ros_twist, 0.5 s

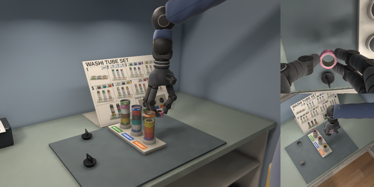R 855 -204 89, 1 0 -100, 1 100 0, 23, tips 0 -24 176, 15 22 178, -15 21 178. Base. Camera 80 304 442, 84 -45 -29, -47 -88 1

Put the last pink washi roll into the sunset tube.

twist: {linear: {x: -0.118, y: 0.122, z: 0.147}, angular: {x: 0.00, y: 0.01, z: 0.18}}
gripper: {position: 0.008}
thumb: {thumb_x: 0.000, thumb_y: 0.000, thumb_z: 0.000}
index: {index_x: 0.000, index_y: 0.000, index_z: 0.000}
middle: {middle_x: 0.000, middle_y: 0.000, middle_z: 0.000}
cmd_vel: {linear: {x: 0.000, y: 0.000}, angular: {z: 0.000}}
